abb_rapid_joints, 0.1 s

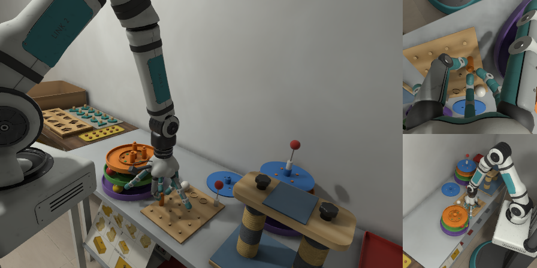R joints 20 33 131 0 16 -23, 412 -130 59, 0 0 -100, 100 4 0, 27, tips 0 -21 147, 111 -36 131, 13 17 146, -12 17 146, -113 -37 129. Torso joints 746. Base. Camera -172 -459 583, 86 31 -40, 37 -92 9
MoveAbsJ [20.4,32.8,131.0,0.3,16.3,-23.2], vmax, fine, tool0;
g_MoveTo 26.7;
Set_thumb [0.0,-21.3,146.7];
Set_index [111.3,-35.8,130.7];
Set_middle [12.8,17.5,146.4];
Set_ring [-12.1,17.2,146.5];
Set_little [-112.9,-36.9,129.1];
Set_torso [745.7];
Set_base [0.0,0.0,0.0];

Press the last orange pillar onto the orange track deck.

MoveAbsJ [20.5,34.4,130.6,0.4,14.8,-23.4], vmax, fine, tool0;
g_MoveTo 18.8;
Set_thumb [0.0,-16.3,146.7];
Set_index [112.7,-36.2,129.2];
Set_middle [9.8,13.5,146.4];
Set_ring [-9.1,13.2,146.4];
Set_little [-113.3,-36.3,129.4];
